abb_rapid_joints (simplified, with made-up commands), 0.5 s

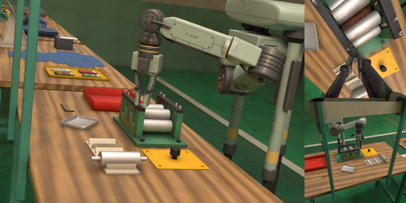R joints -77 106 72 108 69 101 91, 639 147 133, 0 0 -100, -80 60 0, 14. Torso joints 618. Base. Camera 1220 1562 474, -39 -90 -22, -92 37 13
MoveAbsJ [-77.2,106.4,72.1,108.4,68.6,100.9,91.0], v10, fine, tool0;
g_MoveTo 14.0;
Set_torso [617.9];
Set_base [0.0,0.0,0.0];

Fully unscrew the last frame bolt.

MoveAbsJ [-76.8,104.8,70.9,108.8,69.8,102.5,158.3], v20, fine, tool0;
Set_base [0.0,-0.1,0.0];
